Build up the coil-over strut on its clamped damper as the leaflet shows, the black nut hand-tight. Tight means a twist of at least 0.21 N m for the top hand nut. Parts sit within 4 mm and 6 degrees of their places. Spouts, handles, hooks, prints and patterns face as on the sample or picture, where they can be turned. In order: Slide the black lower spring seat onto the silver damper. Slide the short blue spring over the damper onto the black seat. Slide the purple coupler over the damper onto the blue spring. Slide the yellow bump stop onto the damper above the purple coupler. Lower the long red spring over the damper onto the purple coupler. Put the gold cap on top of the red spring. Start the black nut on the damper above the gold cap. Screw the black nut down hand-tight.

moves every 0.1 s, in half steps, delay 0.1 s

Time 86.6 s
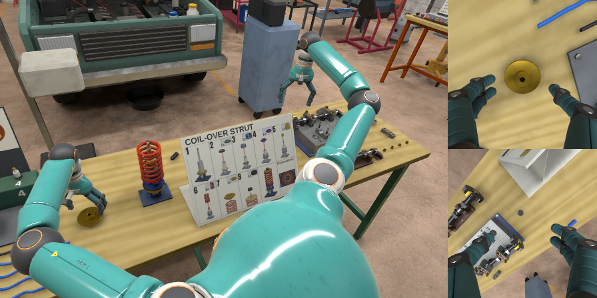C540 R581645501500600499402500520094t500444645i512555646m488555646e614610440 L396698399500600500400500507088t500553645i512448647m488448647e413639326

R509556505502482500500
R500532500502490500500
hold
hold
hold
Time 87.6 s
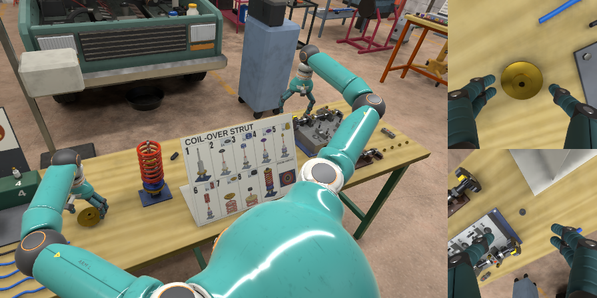C540 R583655502500600500400500508094t500444645i512555646m488555646e618611438 L396705399500600500400500508088t500553645i512448647m488448647e414641327

L500524500
L500512500
hold
hold
L500500500t500492500i500504500m500504500
Lt500486500i500512500m500512500
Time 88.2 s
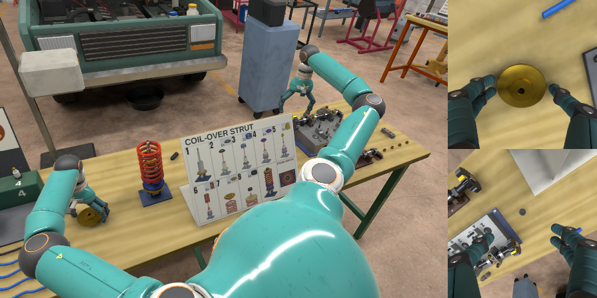C540 R583655502500600500400500508094t500444645i512555646m488555646e618611438 L396709400500600500400500508088t500553645i512448647m488448647e414644327

Lt500487500m500512500
Lt500504500i500499500m500499500
Lt500498500i500502500m500503500
Lt500490500i500508500m500508500
Lt500484499i500512500m500513500
Li500511499m500512499
Lt500483498i500515499m500515499
hold
Lt500482498
R500502500500498500500 L500498500
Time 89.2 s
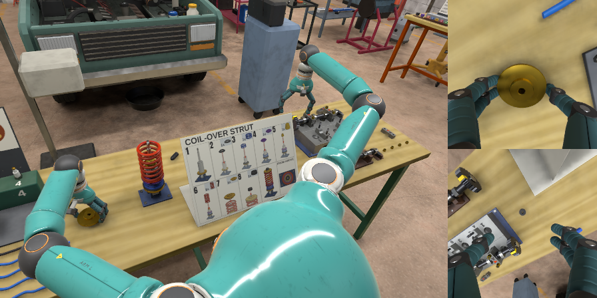C540 R583655502500600500400500508094t500444645i512555646m488555646e618611438 L396709399500600500400500508073t500545646i512455647m488455647e414644327

R500516500500494500500 L500484500
R500532502500490500500 L500464500
R502554502500482500500 L500436502500498500500
R502574500500476500500 L502416500500496500500
R500586500500470502500 L502402500500490500500
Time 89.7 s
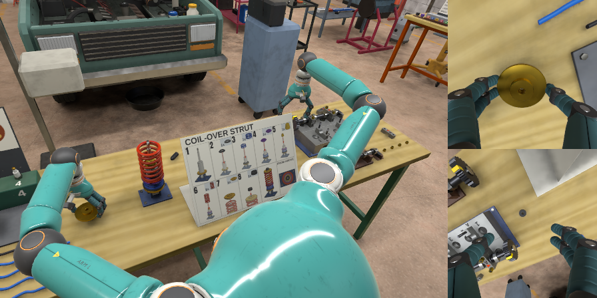C540 R583664502500600500400500497094t500444645i512555646m488555646e619612437 L395700400500600500400500507072t500545646i512455647m488455647e414641327

R500592500500468502500 L500398500500484500500
R500594500500468500500 L500396500500480498500
R500592500500470500500 L502396500500480498500
R500586500502472500500 L502396500500480500500
R500576502502474500500 L504394501500480500500
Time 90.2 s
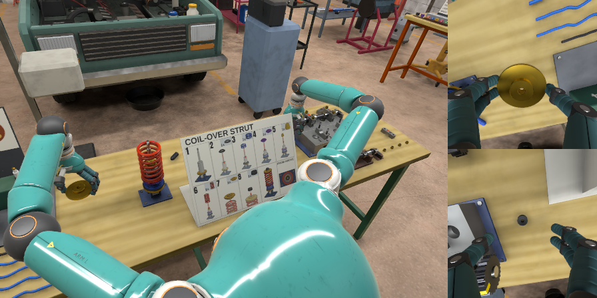C540 R583689502500600499405500469094t500444645i512555646m488555646e618613438 L396672400500600500400500491072t500545646i512455647m488455647e414627327

R500556500500480502500 L513398506500478500500
R500536500500488502500 L526402515498476500500e529440524
R500518500500494500500 L544412525498474498500e536438532
L559422533500474498500e539442533
L570444541500476500500e539456535
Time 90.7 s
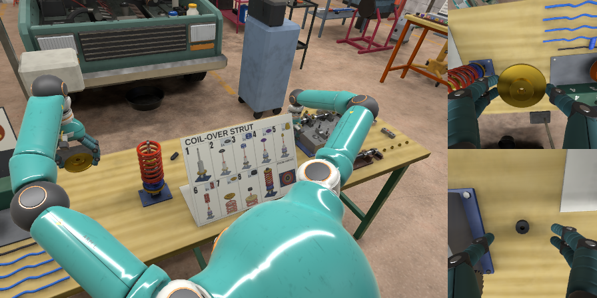C540 R583700502500600500410500456094t500444645i512555646m488555646e615614441 L403646403501600500405501468072t500545646i512456647m488455647e420611333

L579456546500476500500e541466539
L587472549500478500500
L589480551500480500500
L589486551500480498500
L587484549500480498500
